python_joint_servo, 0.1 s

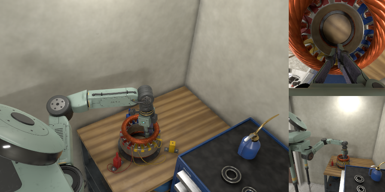R joints -73 105 83 102 -109 -88 28, 702 150 910, 6 -9 -99, 84 54 0, 3. Torso joints 605. Base. Camera 107 -551 1989, 46 58 -67, 81 -59 5
arm.servo_j([-1.276, 1.841, 1.454, 1.772, -1.908, -1.534, 0.484])
arm.gripper.move(0.003)
torso.move(0.605)
base.move(0.000, 0.000, 0.000)

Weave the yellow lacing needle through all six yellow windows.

arm.servo_j([-1.289, 1.841, 1.449, 1.775, -1.910, -1.538, 0.488])
arm.gripper.move(0.000)
